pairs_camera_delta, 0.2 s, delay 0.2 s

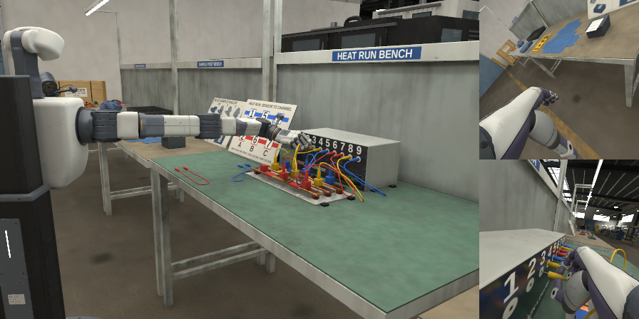R 281 -35 1540, 68 72 12, 45 -28 -85, 1, tips 18 35 106, 19 57 108, 7 45 65, -10 42 58, -22 41 53. L -796 -157 1716, 0 97 23, 3 23 -97, 96, tips 15 12 123, 21 -106 124, 4 -106 125, -13 -107 122, -28 -104 102. Base. Camera 1252, 0 -97 -23

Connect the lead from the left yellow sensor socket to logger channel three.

R: position x=+5 y=-1 z=+3 grip=-1 thumb thumb_x=+1 thumb_y=+4 thumb_z=-2 index index_x=+0 index_y=-3 index_z=-1 middle middle_x=+0 middle_y=+0 middle_z=+0 ring ring_x=+0 ring_y=+0 ring_z=+0 little little_x=+1 little_y=+0 little_z=+1 | base forward=+0 left=+0 turn_left=+0.0
